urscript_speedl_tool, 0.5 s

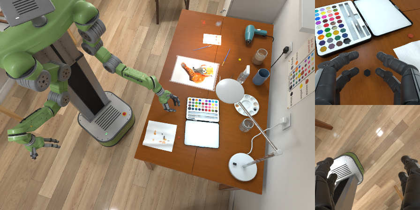R -712 1213 265, 6 99 -9, -90 1 -44, 126, tips 18 -74 147, 18 74 147, -18 74 147, -18 -74 147. L 79 1289 568, 60 71 -37, -53 0 -85, 33, tips 18 25 146, 18 -25 147, -18 -25 146, -18 24 147. Base. Camera 1352, -3 91 41, 100 3 0

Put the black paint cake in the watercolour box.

speedl(in_tool([0.000, 0.000, 0.000, 0.00, 0.00, 0.00]), a=5) # right
rq_move(0) # right
set_thumb([0.000, 0.000, 0.000]) # right
set_index([0.000, 0.000, 0.000]) # right
set_middle([0.000, 0.000, 0.000]) # right
set_ring([0.000, 0.000, 0.000]) # right
speedl(in_tool([-0.047, 0.000, 0.048, 0.03, 0.02, -0.04]), a=5) # left
rq_move(229) # left
set_thumb([0.000, -0.015, 0.000]) # left
set_index([0.000, 0.017, 0.000]) # left
set_middle([0.000, 0.014, 0.000]) # left
set_ring([0.000, -0.014, 0.000]) # left
set_base([0.000, 0.000, 0.000])
